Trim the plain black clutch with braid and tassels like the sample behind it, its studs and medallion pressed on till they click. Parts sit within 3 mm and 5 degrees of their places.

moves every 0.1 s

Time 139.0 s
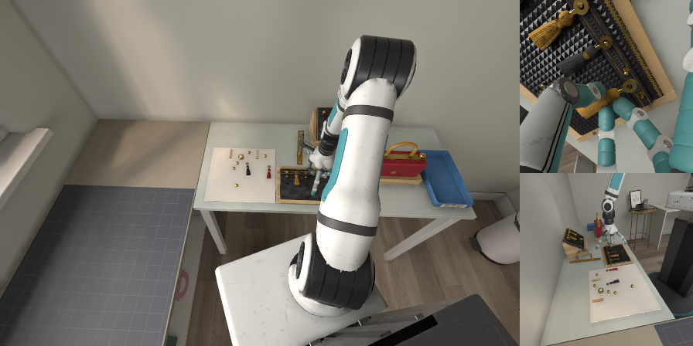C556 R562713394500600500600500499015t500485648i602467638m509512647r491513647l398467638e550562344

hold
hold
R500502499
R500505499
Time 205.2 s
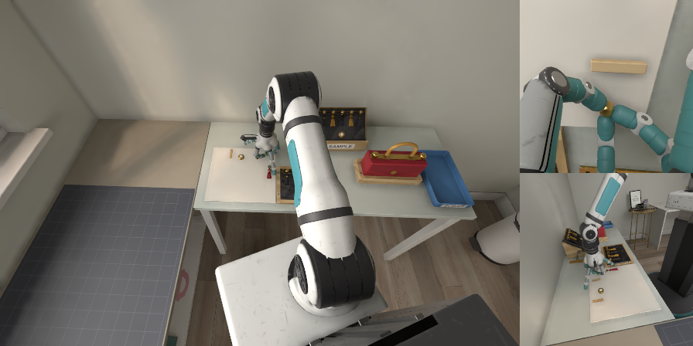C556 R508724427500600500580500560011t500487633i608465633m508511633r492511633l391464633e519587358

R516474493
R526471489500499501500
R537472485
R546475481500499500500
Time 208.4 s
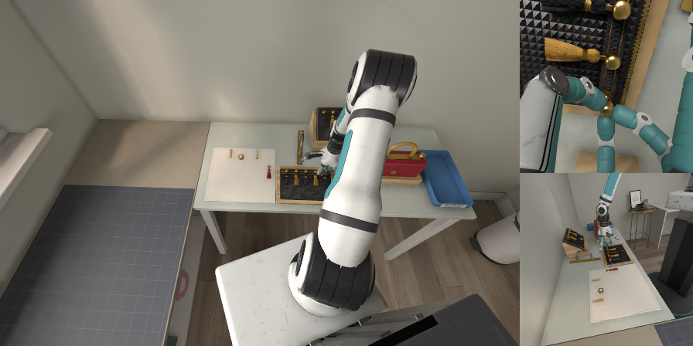C556 R572720400500600500575500566011t500487633i604466637m508511633r492511633l392465634e556571349

R500509499
R500507499
R500504499
R499502499
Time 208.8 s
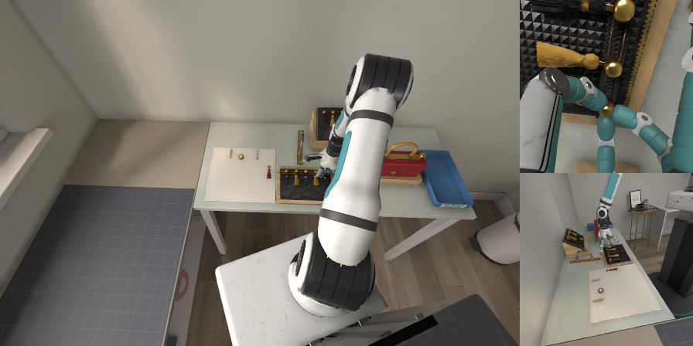C556 R572724400500600500575500566011t500487633i604466637m508511633r492511633l392465634e556573350

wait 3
Rt500501499m500499499
R500499499t500499500m500499500r500499500
Rm500501500r500501500
Rt500499500m500501500r499501500
Rt500499500m501501500r499502500
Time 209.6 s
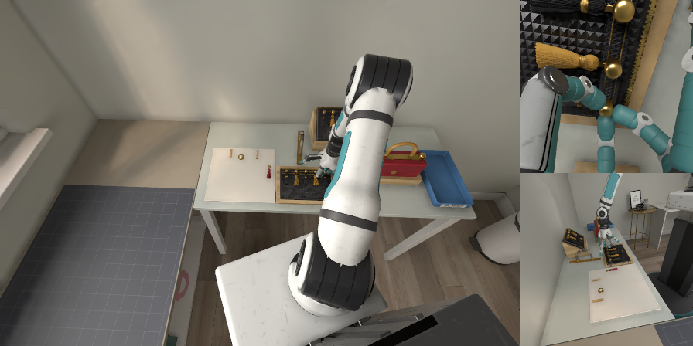C556 R572724400500600500575500566013t500485633i604466637m508512633r491511633l392465634e556573350

R500499499t500498500m501502500
Rt500496500m503503500r498503500
Ri503499498l499499499
Ri506498495l497499497
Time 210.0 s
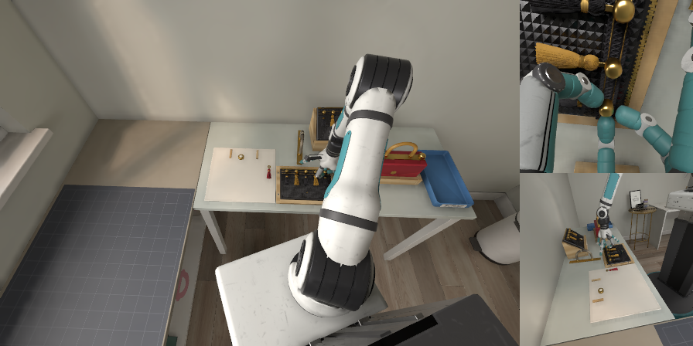C556 R572724400500600500575500566020t500481633i607465634m511515633r489514633l391464633e556573350

Ri506498495l496499496
R500498499i504499496
R500496499i504499496
R500493499
R500490499
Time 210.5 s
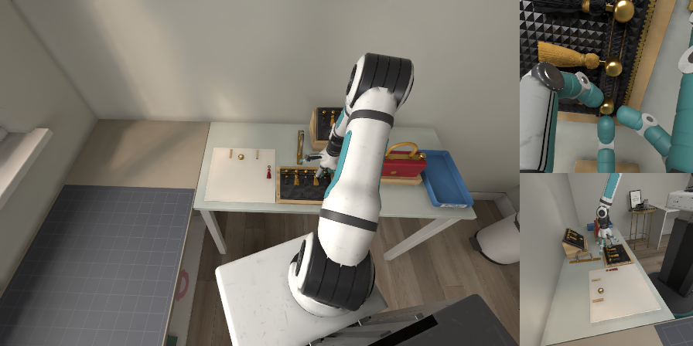C556 R572722400500600500575500566021t500481633i609465633m511515633r489515633l391465633e556572350

R500490499
R500491500
R500494499
hold
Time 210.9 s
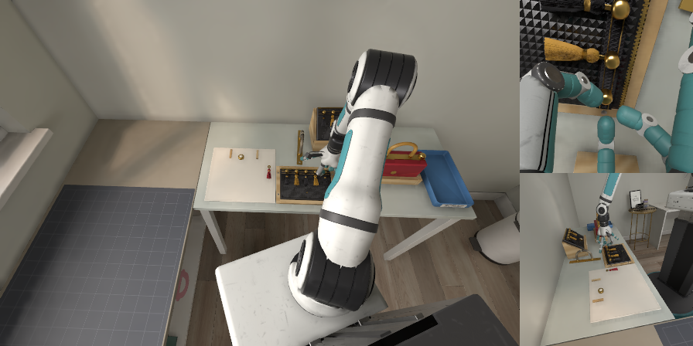C556 R572719400500600500575500566021t500481633i609465633m511515633r489515633l391465633e556570348

hold
hold
Rt500504500i504499496m497497500r502497500l496498496
Rt500505500m497496500r503496500
Rt500505500m497496500r503496500
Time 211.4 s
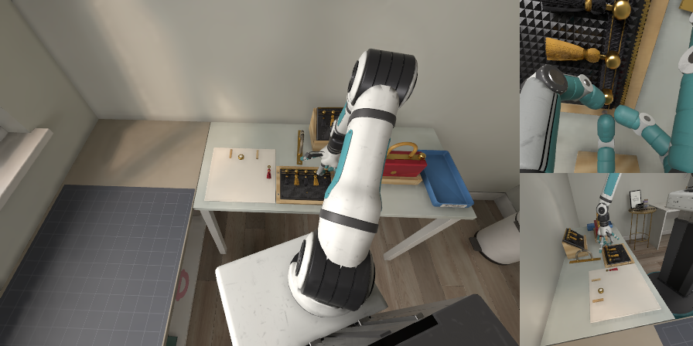C556 R572719400500600500575500566014t500485633i609465633m509512633r491512633l390464632e556570348

Rt500505500m497495500r504495500
Rt500505500m497495500r504495500
Rt500505500m496495500
Rt500505500m496495500r504495500
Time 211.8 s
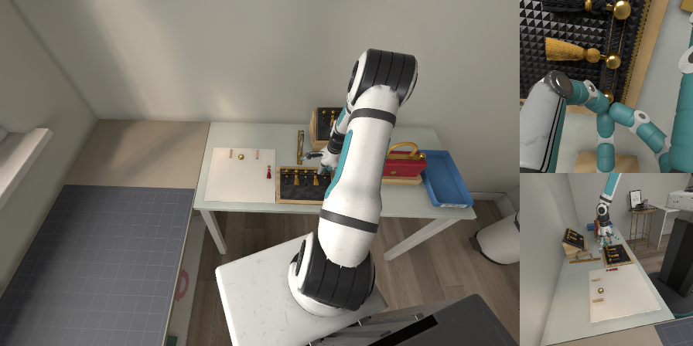C556 R572719400500600500575500566003t500491633i609465633m507507634r493507634l390464632e556570348

Rt500505500m495495501r505495501
R500501499t500502498m497497497r504497497l498500498
R500506499t500507494i502499498m493493493r507494493l500501500
R500508499t500504496i496501504m494496495r505496495l506502505
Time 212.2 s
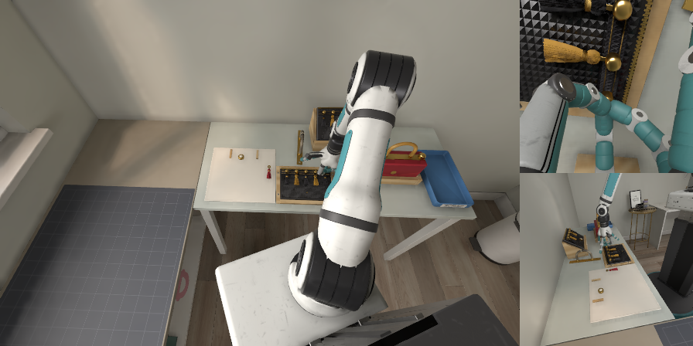C556 R572721400500600500575500566000t500494632i608465633m506504634r494504634l392465633e556571349

R499508499t500503499i496501503m495497498r505497498l504501504
R499510498i498501501r505498499l501500501
R499512498i499500500
R499513497499500500500t500503498i498501502m496499499r505499499
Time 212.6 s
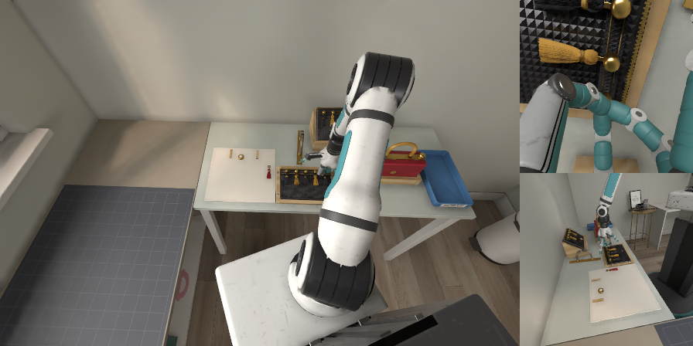C556 R572721402500600501575499566000t500493632i604466636m506503633r493503633l394466636e556572350

R498513497i497501502r505500499l499500499
Rt500505497i498501502m495498498r506498498
Rt500510494i500500499m492494495r509494495
Rt500515489i497501502m489489490r512490490l501500500
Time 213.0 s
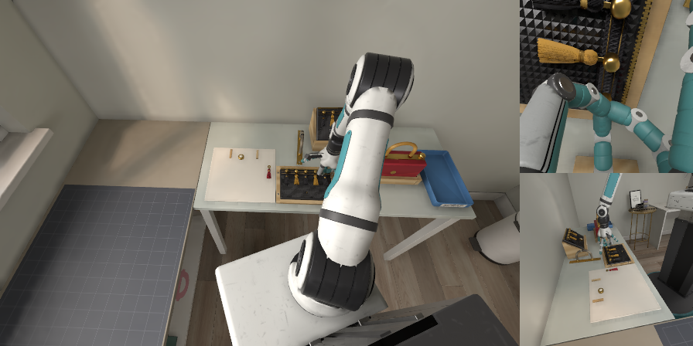C556 R572722402500600501575499566000t500494631i602467638m506503632r493503632l397467637e556572351

R498507497i495501503l501500501
R498499497i493502504l502500501
R490494498i493502504l501500500
R476492499i494502504m488489489
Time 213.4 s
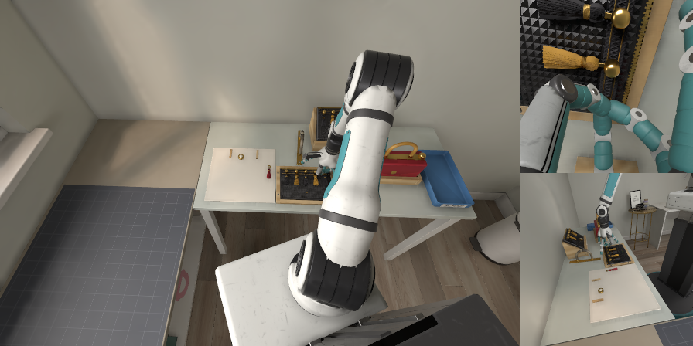C556 R569720400500600500575500566000t500494633i595469642m506503633r493503633l402468642e555571349

R472492500t500514487i494502503r512490488l499500499
R479497499
R489502500
R496506500i498501501r512489488
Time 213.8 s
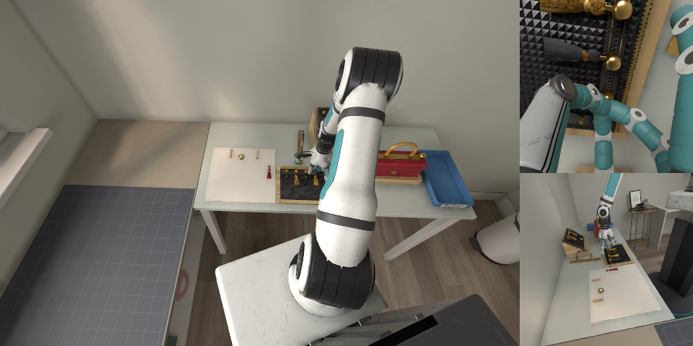C556 R562720401500600500575500566000t500494633i590471645m506503634r494503633l405469643e550570350

R499507500
R500507499t500510490i493502503m491492491r510492491l498500499
R500509498t500506494i493502503m493496495r507496495l501500500
R500512498t500502497i493502503m496500498r505500498l501500501
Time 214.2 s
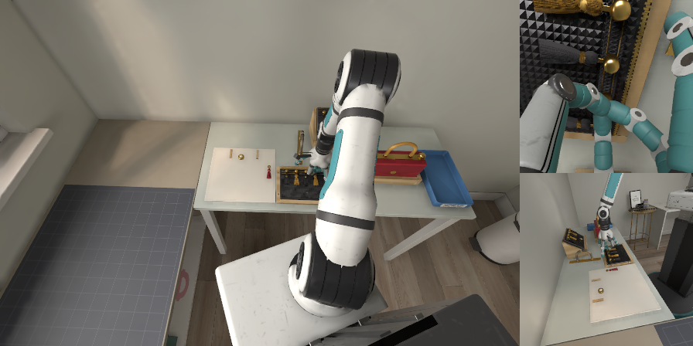C556 R562721402500600501575500566000t500493632i584473647m506503632r494502632l406469644e550571351

R500513497t500501499i502499499m497501500r504501500l496499497
Rt500503498i511497495m495499499r506499499
Rt500509495i513496494m492495496r509495496l494498496
Rt500514490i508498496m489491491r512491491l499499499
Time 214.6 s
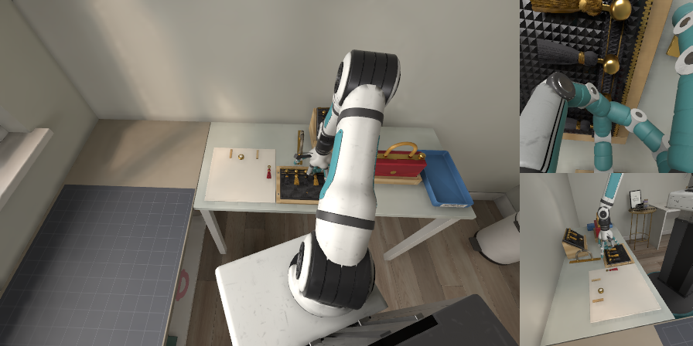C556 R562722402500600501575499566000t500493631i593470643m506503631r493503631l401468640e550572352

Ri501500499l502500501
R499507497i497501501m489490491
R499499497t500514490i496501502r512490491l503501502
R491494498l503501502
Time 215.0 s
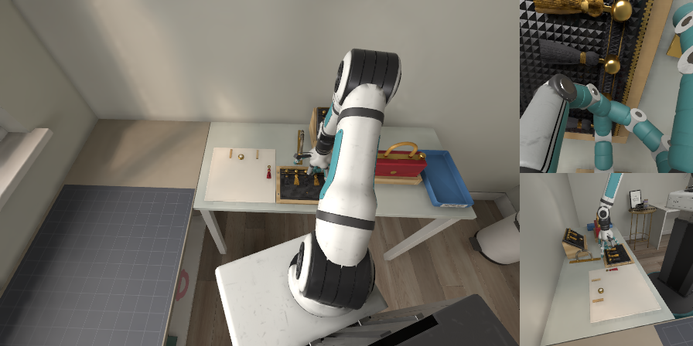C556 R561721401500600500575500566000t500494632i591471644m506503633r494503633l404469642e550571350

R477492499t500514488m489489489
R473492500
R480496500
R489502500i499500500
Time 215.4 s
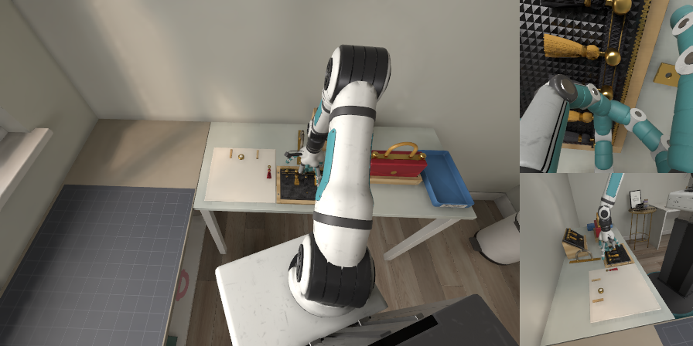C556 R552719401500600500575500566000t500494633i590471645m506503634r494503633l406469643e545568350

R496506499
R500507499
R501507499t500510490i495502503m491492491r510493491l503501502
R500509499t500506494i493502503m493496495r507496495l506502503
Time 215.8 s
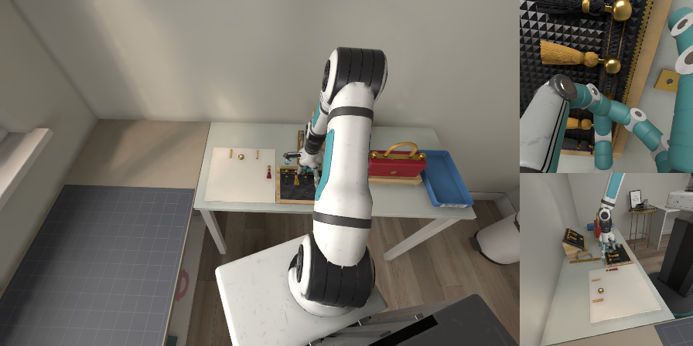C556 R551721402500600500575500566000t500494632i587472646m506503633r494502632l407469644e544570352

R500512498t500502498i493502503m496500499r505500499
R500513498t500501499i501500499m497501500r504502500l498500499
Rt500501500i510497496l495499497
R500511497t500506497i514496493m494497498r507498498l492498495
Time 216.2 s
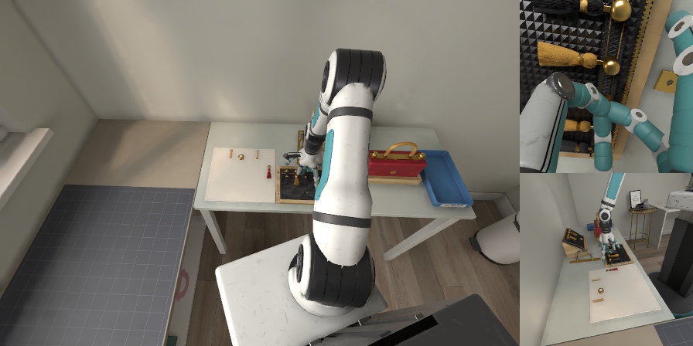C556 R551722403500600501575500566000t500493630i589471645m506503631r494503631l407470644e544571353

Rt500511493i510497495m491493494r510493494l494498496
Rt500513490i503499499m489491492r511491492l499500499
R500506497i497501502l503501501
R500499497t500514490i495501503l505501502
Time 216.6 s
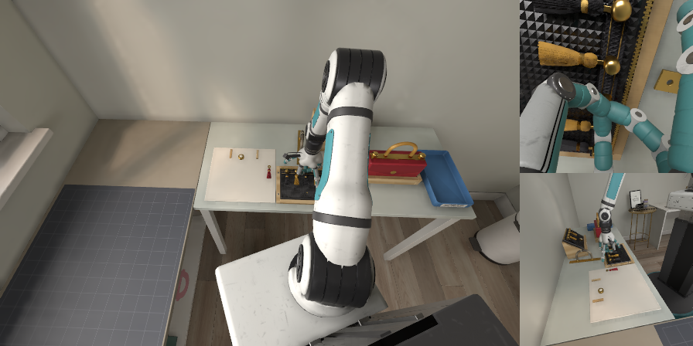C556 R551721402500600500575500566000t500494631i594470643m506503632r494502632l406470643e544571352

R492494498i496501502m489490491r512491491l505501502
R478491499i497501501r512490490
R473492501t500514488m489489489l503501502
R479497500t500514487m489489488
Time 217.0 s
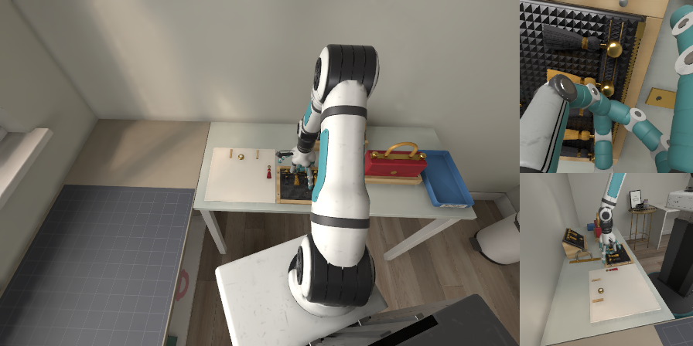C556 R543719402500600500575500566000t500494633i590471645m505503634r494502633l410471644e539568351

R489502499i499500500r512490488
R496506499
R500507499t500511490i494502503m491492491r510493491l505502502
R501507499t500506494i493502503m493496495r507496495l507502503
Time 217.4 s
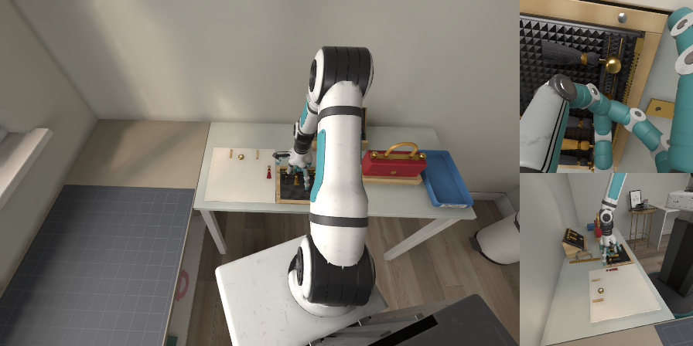C556 R540721402500600500575500566000t500494633i587472646m505503633r494502633l413472646e538569352

R501509499t500502497i493502503m496500498r505500498l507502503
R501512499t500501499i502500499m497501500r504502500l499500499
R500513498t500501499i510497496m497502500l491497496
Rt500501500i514496494l487496493
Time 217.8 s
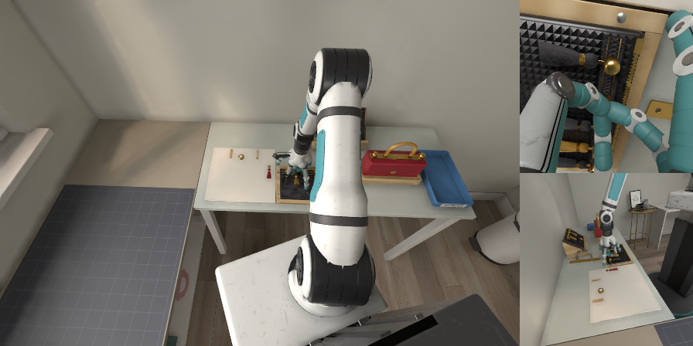C556 R540722403500600501575500566000t500493630i589471645m506503631r494502631l412471645e538571353

Rt500506497i513496493m494498498r507498498l487496493
Rt500511493i506498496m491493494r510494494l493498496
Rt500513490i499500500m490491492r511491492l499500500
R501506498t500513490i495501503l504501503
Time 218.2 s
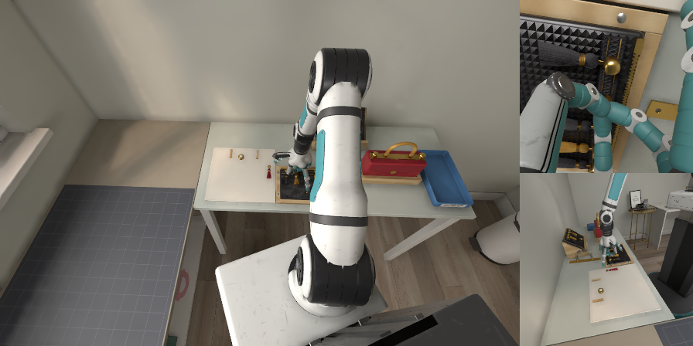C556 R540722403500600501575500566000t500493630i596469641m506503631r494502631l403469641e538571353

R500499498t500513490i495502503l505502503
R492494498t500514490i495502503m489490491r512491491l506502503
R478491500t500514489
R473491501t500514488i497501501r512490489
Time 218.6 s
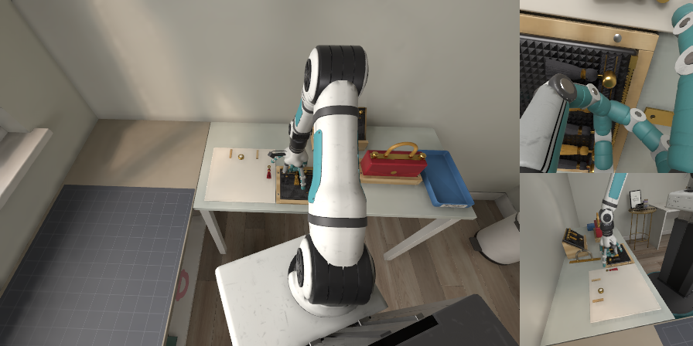C556 R534719402500600500575500566000t500494632i591471644m505503633r494503633l409471644e535569351

R480497500
R489502499t500514487m489489488l501500501
R497506499
R500507499t500510491i495502503m491492492r510493492l506502503
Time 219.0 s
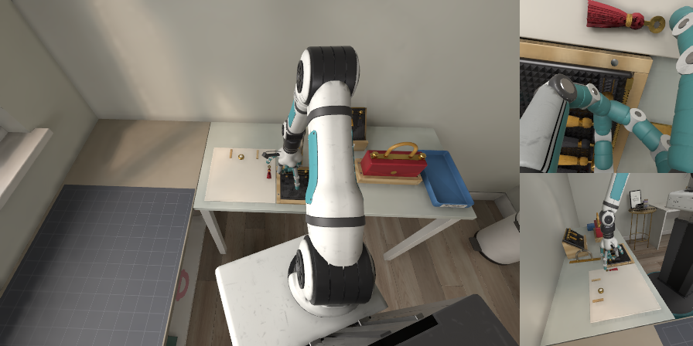C556 R530721402500600500575500566000t500494632i589471645m505503633r494502633l410471645e531569351

R501507499t500506494i493502503m494496495r507497495l507502503
R500509499t500502498i493502503m496500499r505500499l507502503
R500512499t500501499i501499499m497501500r504502500l499500499
R500512498t500500499i510497496m497502500l491497496
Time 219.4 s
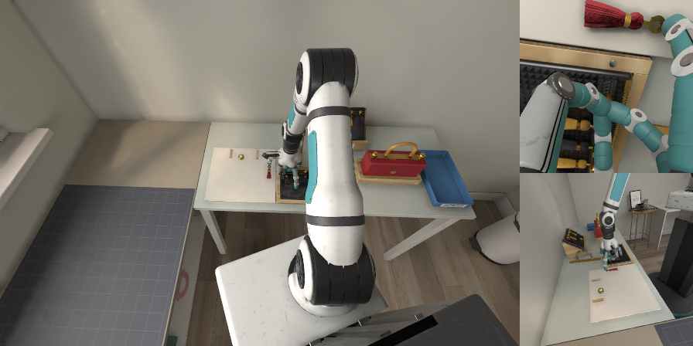C556 R530722403500600501575500566000t500493631i584472647m505503631r493503631l415472647e531571353

Rt500503498i514495493m496499499r505500499l486496493
R500511497t500509494i512496494m492495495r509495495l488496494
Rt500514490i504499498m490491492r511491492l496499497
Ri498501501l502501501
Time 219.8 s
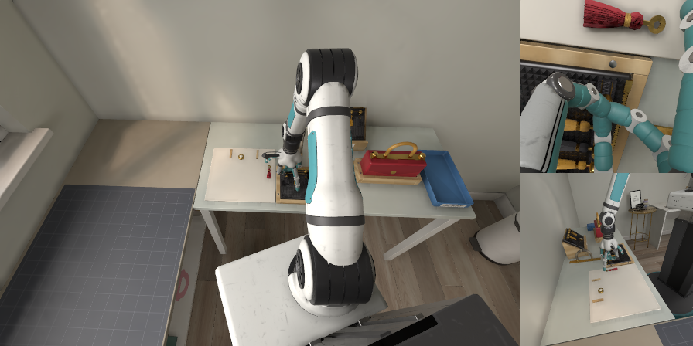C556 R530722403500600501575500566000t500494630i596469641m505503631r493503631l404469642e531571353

R500507497t500510492i498501501m491493493r509493493l502500501
R500500497t500498498i507498496m499503499r501503499l493498496
R500495498t500483502i513496491m508516501r492516501l485495490
R500491498t500479502i513496491m511520502r490518502l483495487
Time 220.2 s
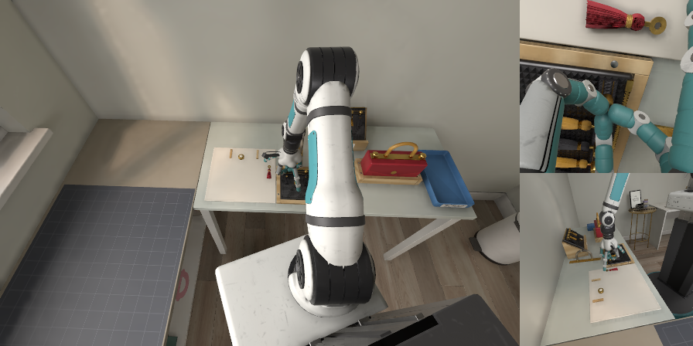C556 R530721402500600500575500566012t500485631i603467637m508511631r491510631l395466636e531570351

R495486501500497500500t500482503i512496490m510517502r491517502l489496491
R485483506500493500500m506509501
R473485512500488500500l496499496
R462488518500483500500
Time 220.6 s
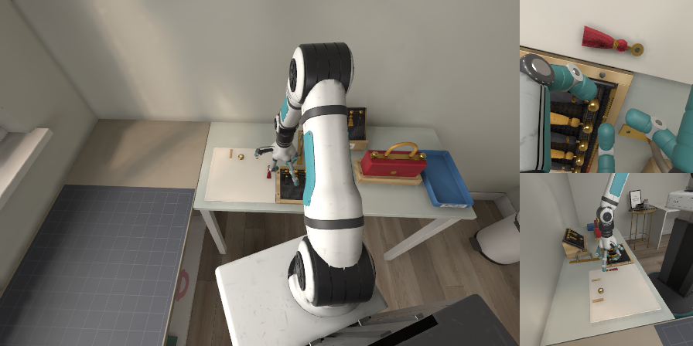C556 R521715406500600500565500576040t500472633i612464629m516523633r483523633l389464631e528567350

R453493521500479500500l497499497
R449497523500477500500t500501500m500499500r501500500l498499498
R448500523500477500500
R450502523500477501500l497499497
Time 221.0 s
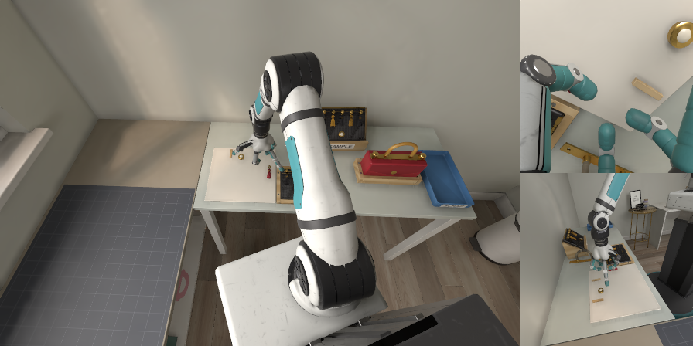C556 R499714417501600500536500593040t500473633i612464629m516522633r484523633l389464631e516573351

R455504521500479501500
R461505518501482501500
R468505514501486501500
R475505511500489501500
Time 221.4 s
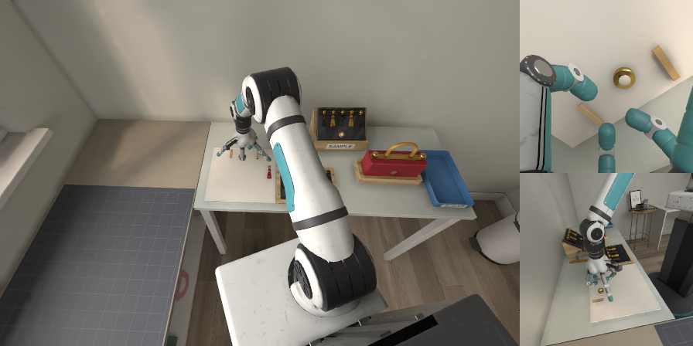C556 R483716424500600500511500599039t500473633i612464629m516522633r484523633l389464631e508582354

R483505508500492500500
R491505504501495500500
R496503501
hold
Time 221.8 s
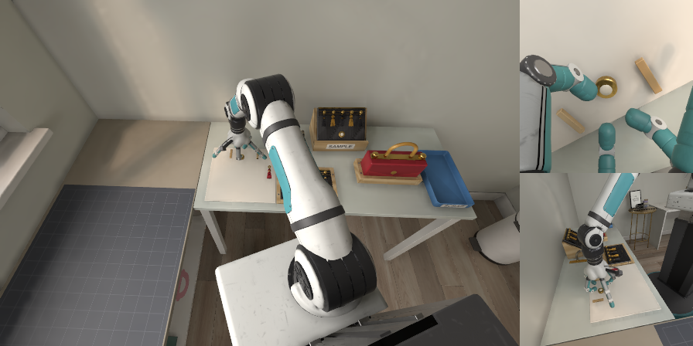C556 R479718426501600500504500600039t500473633i612464629m516522633r484523633l389464631e505587355

hold
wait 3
R502499500
R503499500
hold
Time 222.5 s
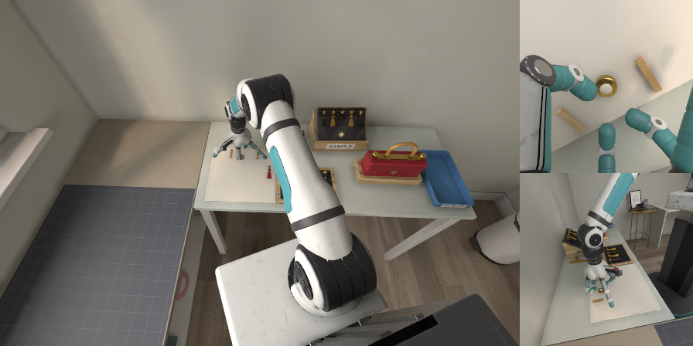C556 R479718426500600500505500600039t500473633i612464629m516522633r484523633l389464631e505587355

hold
hold
R500502499
R500505499
R501510500
